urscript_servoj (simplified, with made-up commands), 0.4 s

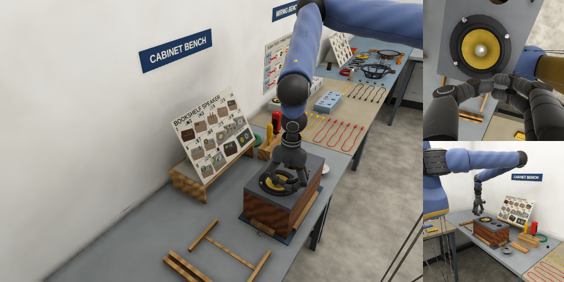R joints 98 29 -114 128 -70 -7 4, 543 -81 226, 0 -1 -100, -100 -6 0, 0, tips 0 -11 159, 15 9 160, -15 7 159. Torso joints 897. Base. Camera 437 629 890, 40 -73 -56, -90 -44 -6
servoj([1.7057, 0.4993, -1.9870, 2.2398, -1.2292, -0.1250, 0.0691])
rq_move(255)
set_thumb([0.000, -0.011, 0.159])
set_index([0.015, 0.009, 0.160])
set_middle([-0.015, 0.007, 0.159])
set_torso([0.897])
set_base([0.000, 0.000, 0.0000])

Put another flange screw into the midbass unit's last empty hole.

servoj([1.6718, 0.4933, -2.0071, 2.2187, -1.2064, -0.1683, 0.0500])
set_thumb([0.000, -0.008, 0.158])
set_index([0.015, 0.006, 0.159])
set_torso([0.898])
set_base([0.000, 0.000, 0.0006])
